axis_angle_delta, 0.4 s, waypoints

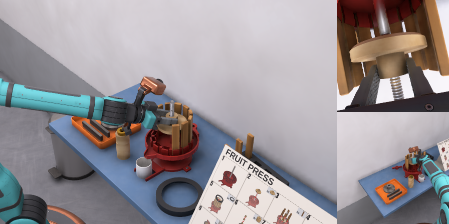R 604 -78 190, 91 7 -41, -7 100 0, 40. Camera 114 -1301 1165, 30 75 -59, 93 -37 0

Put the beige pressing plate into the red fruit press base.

position: 0.0 0.0 -6.8; rotation: -0.12 0.99 -0.03 1.0; gripper: 3.1
